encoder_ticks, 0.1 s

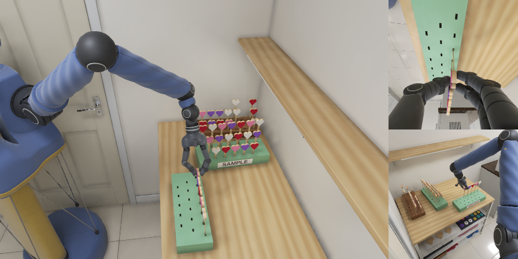R joints 8 132 -48 110 -66 11 147, 242 -934 219, -34 -32 -88, 59 -80 6, 7, tips 0 -15 176, 15 14 178, -15 15 178. Torso joints 698. Base. Camera -531 -1324 1119, 70 37 -61, 47 -88 0
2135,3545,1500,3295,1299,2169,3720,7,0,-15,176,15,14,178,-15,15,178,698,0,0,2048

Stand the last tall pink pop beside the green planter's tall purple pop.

2137,3547,1500,3295,1298,2172,3719,0,0,-15,176,15,13,178,-15,15,178,698,0,0,2048
